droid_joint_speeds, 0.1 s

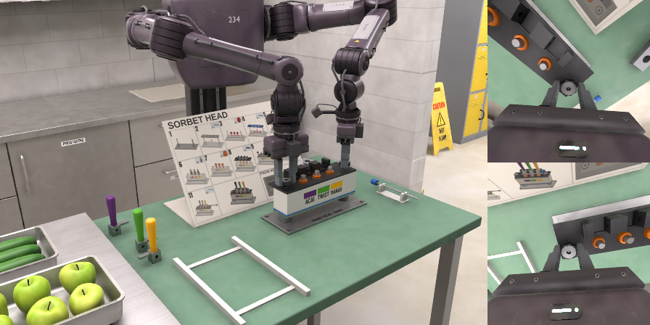R joints 91 0 -108 75 -73 6 157, 476 50 127, 0 -1 -100, -15 99 -1, 31. L joints 105 55 -126 112 -65 -1 -162, 421 263 127, 0 0 -100, -81 58 0, 35. Torso joints 853. Base. Camera 1497 -428 604, -88 31 -36, 34 94 -2

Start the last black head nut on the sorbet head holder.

[0.00, 0.02, 0.00, 0.03, 0.00, -0.01, 0.01, 0.60, 0.00, 0.00, 0.00, 0.01, 0.00, -0.01, 0.01, 0.60, 0.000, 0.000, 0.000, 0.00]
